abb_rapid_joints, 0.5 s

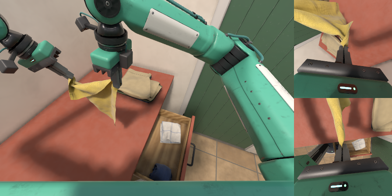R joints 94 4 -64 105 98 -109 34, 413 94 1200, 3 10 -99, 93 -36 0, 2. L joints 122 74 -103 120 113 -75 -133, 494 297 1168, 21 -40 -89, 4 92 -40, 2. Torso joints 655. Base. Head 0 48. Camera 134 2 1444, 67 0 -75, 0 -100 0
T_ROB_R: MoveAbsJ [94.4,4.0,-64.0,105.2,98.2,-108.8,34.4], vmax, fine, tool0;
T_ROB_R: g_MoveTo 1.8;
T_ROB_L: MoveAbsJ [122.2,73.7,-103.2,120.1,113.5,-74.9,-133.3], vmax, fine, tool0;
T_ROB_L: g_MoveTo 1.8;
Set_torso [654.8];
Set_base [0.0,0.0,0.0];
Set_head [-0.1,48.1];

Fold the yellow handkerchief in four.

T_ROB_R: MoveAbsJ [108.2,-0.1,-73.6,90.5,113.7,-113.2,29.8], vmax, fine, tool0;
T_ROB_R: g_MoveTo 0.0;
T_ROB_L: MoveAbsJ [119.1,73.5,-104.6,120.6,115.0,-70.3,-131.9], vmax, fine, tool0;
T_ROB_L: g_MoveTo 0.0;
Set_torso [653.5];
Set_base [0.0,-0.1,0.0];
Set_head [-0.2,48.1];
